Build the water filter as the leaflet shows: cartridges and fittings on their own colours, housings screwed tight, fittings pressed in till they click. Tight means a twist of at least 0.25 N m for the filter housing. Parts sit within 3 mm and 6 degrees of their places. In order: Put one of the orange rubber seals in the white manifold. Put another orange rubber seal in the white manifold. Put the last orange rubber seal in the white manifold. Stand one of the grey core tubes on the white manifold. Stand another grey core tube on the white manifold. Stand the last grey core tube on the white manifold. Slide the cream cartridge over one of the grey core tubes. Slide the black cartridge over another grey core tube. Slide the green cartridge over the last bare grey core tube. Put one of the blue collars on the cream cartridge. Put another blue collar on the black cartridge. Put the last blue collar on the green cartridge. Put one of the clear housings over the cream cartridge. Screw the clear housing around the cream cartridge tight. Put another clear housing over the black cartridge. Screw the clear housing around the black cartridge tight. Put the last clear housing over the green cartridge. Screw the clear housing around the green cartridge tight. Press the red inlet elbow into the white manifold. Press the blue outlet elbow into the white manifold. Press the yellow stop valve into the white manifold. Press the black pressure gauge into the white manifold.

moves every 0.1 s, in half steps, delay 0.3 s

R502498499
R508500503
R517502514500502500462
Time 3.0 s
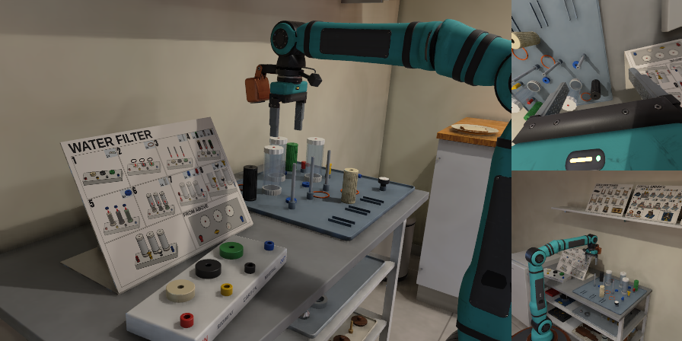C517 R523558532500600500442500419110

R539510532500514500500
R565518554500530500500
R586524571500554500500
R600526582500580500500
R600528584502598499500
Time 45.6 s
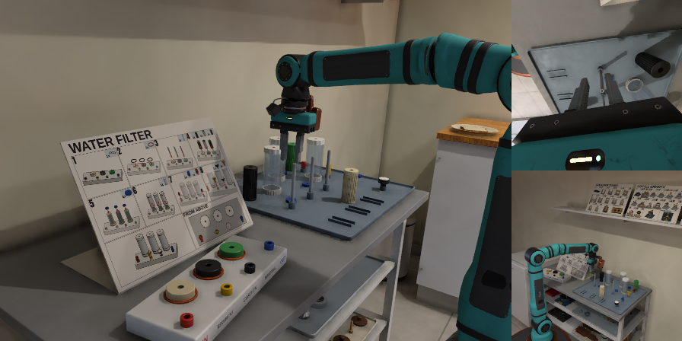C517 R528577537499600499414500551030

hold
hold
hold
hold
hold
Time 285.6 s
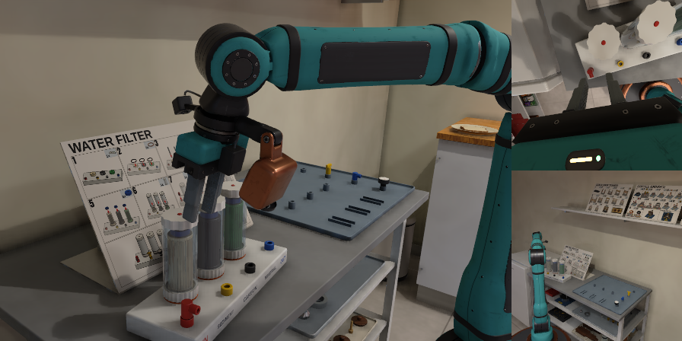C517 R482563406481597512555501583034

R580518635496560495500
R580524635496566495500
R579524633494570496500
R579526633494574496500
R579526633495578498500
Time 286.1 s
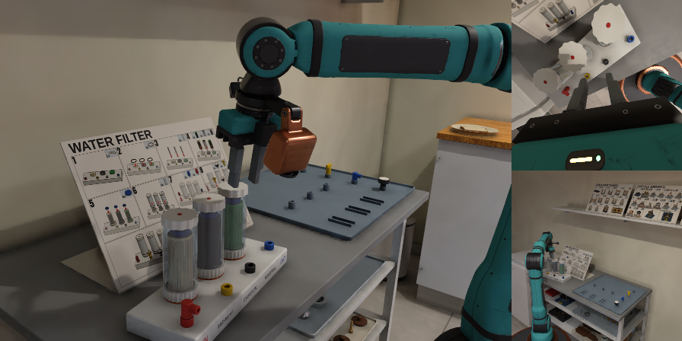C517 R499561437489598514582501557034

R578524631495580498500
R578524629493582499500
R575524628494582501500
R574526627492584502500
R573526625495584503500
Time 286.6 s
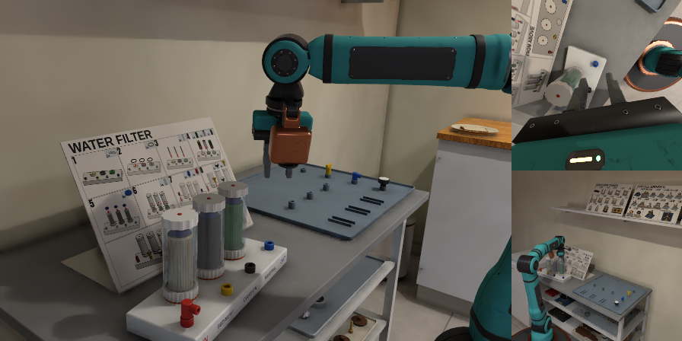C517 R516567467499599511600501503034

R573524625493584503500
R574524627495586504500
R574526631496586506500
R574526631496586506500
R573526634499584507500
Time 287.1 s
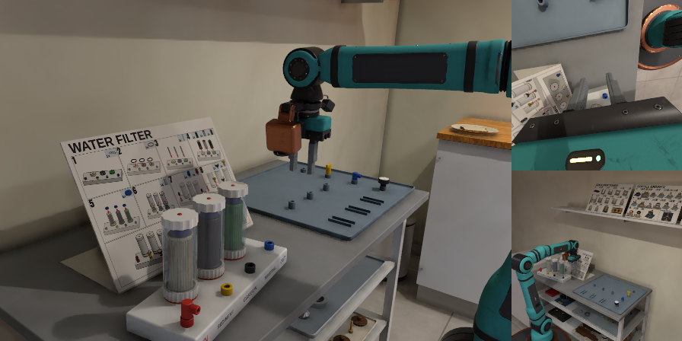C517 R532573495502600503581500441034

R575526633499582507500
R573526634501580506500
R573526634501576506500
R574526636503574507500
R576526635503570507500
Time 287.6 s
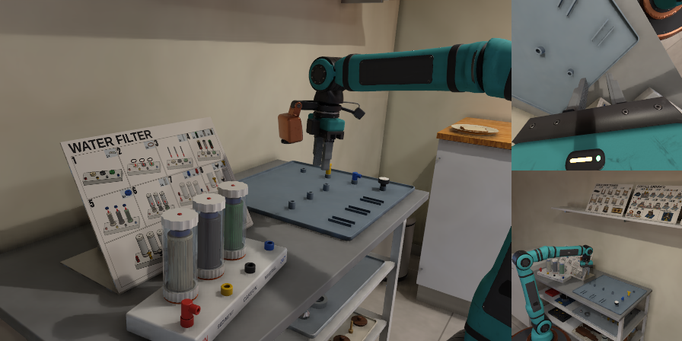C517 R547578525497600499528500404034

R576526635505564506500
R574526636504558505500
R574526636503552503500
R574528636503548503500
R576532635505540502500
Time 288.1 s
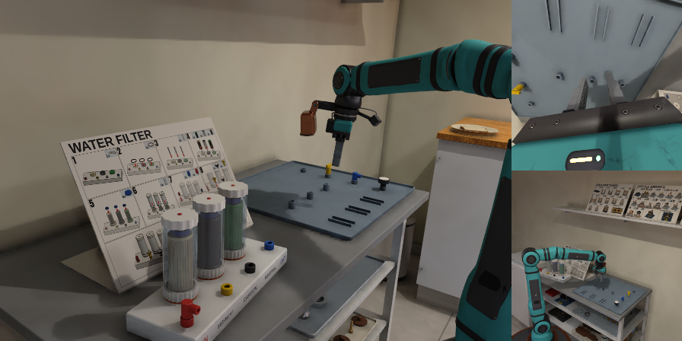C517 R563584556490600502471499404034

R575536633505532502500
R571540626504524500500
R563544612503518501500
R550544589
R533542557
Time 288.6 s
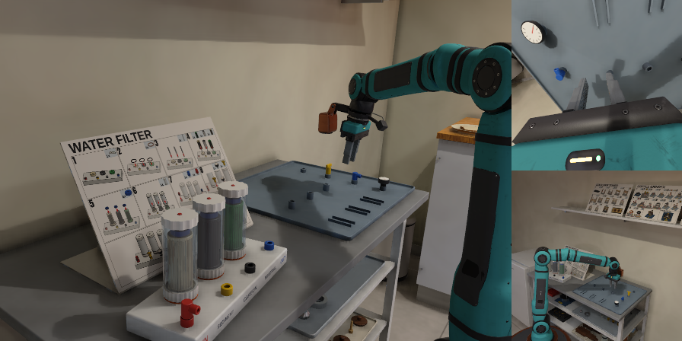C517 R579590587489599507440499420034

R518532529
hold
hold
hold
hold
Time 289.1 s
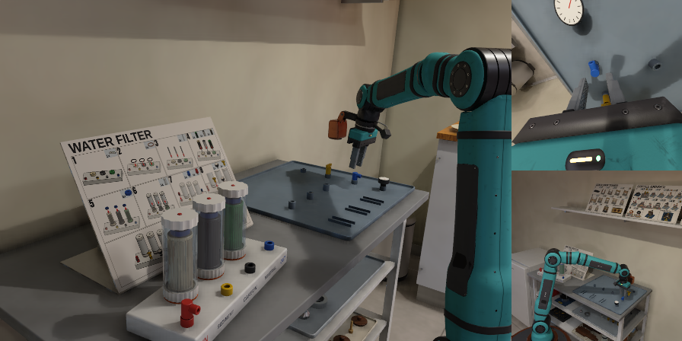C517 R589600606489599509434499425034

hold
hold
R498498496
hold
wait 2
R501504497
